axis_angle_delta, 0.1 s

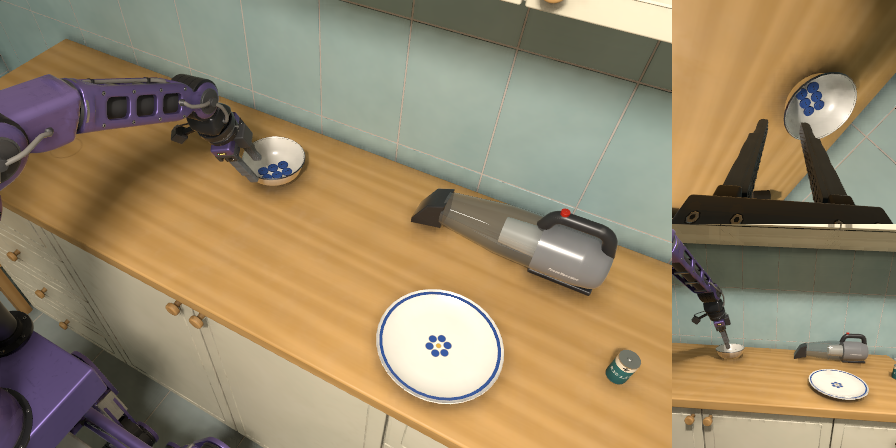R 100 633 104, 10 40 -91, -40 86 33, 38. Camera 642 11 864, -32 57 -76, 87 49 0

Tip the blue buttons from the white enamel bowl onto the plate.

position: 0.1 0.0 0.0; rotation: 0.85 -0.48 0.21 0.1
